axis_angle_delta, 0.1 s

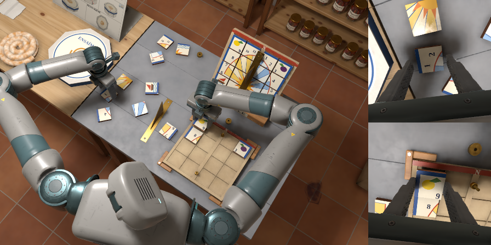R 516 -109 54, 0 0 -100, -36 -93 0, 57. L 567 320 39, 0 0 -100, -50 -87 0, 68. Base. Camera -46 -156 1407, 37 8 -93, 23 -97 1

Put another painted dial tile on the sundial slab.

right position: -0.1 -0.1 -0.5; gripper: 4.7
left position: -0.1 0.0 -0.6
base: 0.0 0.0 0.0
